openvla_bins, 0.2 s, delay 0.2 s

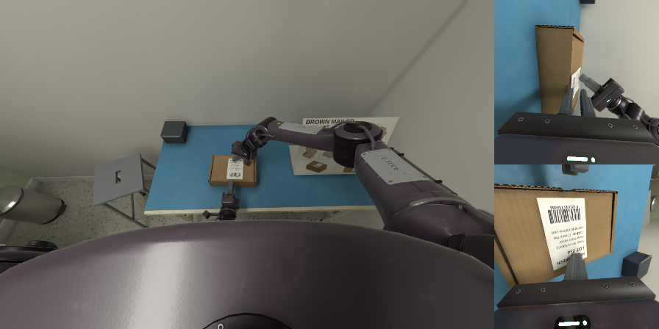R -60 -27 823, -50 38 78, -86 -26 -43, 0. L -73 92 752, 4 -76 65, 0 -65 -76, 13. Base. Camera 798, 0 -48 -88

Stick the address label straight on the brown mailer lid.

127 138 124 128 128 128 10 121 124 139 125 128 128 7 128 128 128
